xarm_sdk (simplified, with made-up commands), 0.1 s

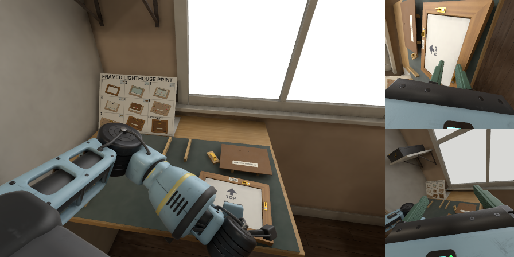R 437 -133 519, 71 69 -11, 69 -72 -7, 110. L 431 71 61, 66 12 -74, -73 -14 -67, 28. Base. Head 26 35. Camera 119 39 590, 74 36 -57, 44 -90 0
right.set_servo_cartesian([437.2, -133.4, 519.1, -146.2, -82.6, 10.3])
right.set_gripper_position(850)
left.set_servo_cartesian([430.8, 71.2, 61.3, -137.9, 0.0, -79.2])
left.set_gripper_position(217)
base.move(0.0, 0.0, 0.0)
head.move(26.1, 34.9)

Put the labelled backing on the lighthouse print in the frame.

right.set_servo_cartesian([437.5, -133.3, 519.3, -146.2, -82.6, 10.3])
left.set_servo_cartesian([431.2, 71.3, 63.0, -137.5, 0.1, -79.2])
